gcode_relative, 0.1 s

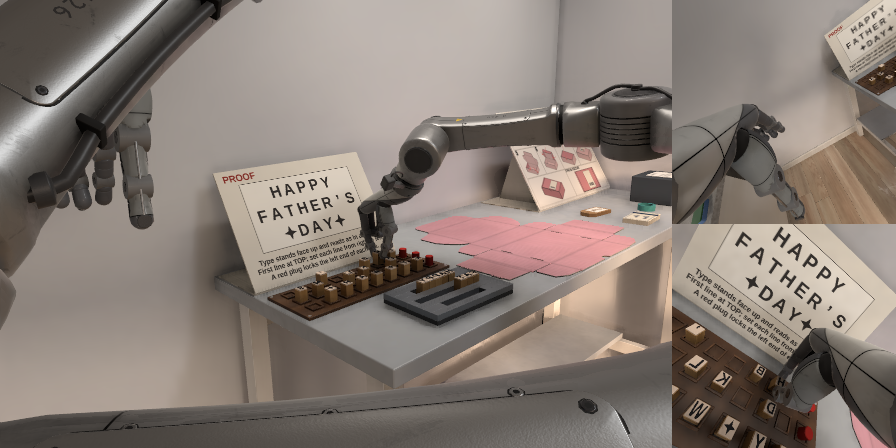R 843 -250 38, 0 0 -100, 100 -6 0, 3, tips 16 36 134, 17 62 135, 7 47 77, -11 44 69. L 585 335 280, 0 0 -100, -100 0 0, 104, tips 9 10 133, 25 -112 135, 6 -113 135, -11 -113 131. Base. Camera 142 495 364, 72 -65 -25, -68 -73 -5

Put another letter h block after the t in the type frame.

T1 G91 G1 X-3.5 Y1.1 Z10.5 A0.4 B-0.2 C-0.5 S0.0
T1 M100 (middle) 0.1 0.2 -2.0
T1 M100 (ring) 0.0 0.0 -1.3
